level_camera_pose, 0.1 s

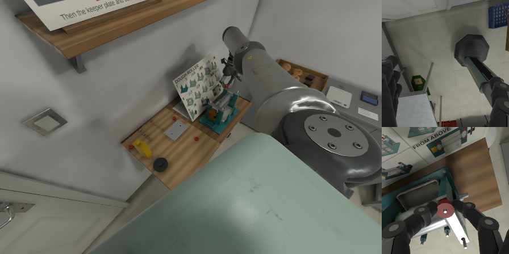R 232 592 725, 0 100 1, 86 0 50, 18, tips 0 -20 145, 23 103 128, 0 17 149, -23 101 130. L -520 190 -153, 2 100 1, 81 -2 59, 126, tips 0 76 145, 23 -74 147, 0 -74 147, -23 -74 147. Base. Head -36 56. Camera 767, 0 83 55, 100 0 0
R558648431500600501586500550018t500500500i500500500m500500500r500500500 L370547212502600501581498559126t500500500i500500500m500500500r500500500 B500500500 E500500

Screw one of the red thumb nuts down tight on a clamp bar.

R559648430500600501585499553006t500500501m500499500r500501499 L370547212501600501581498559126 E501500
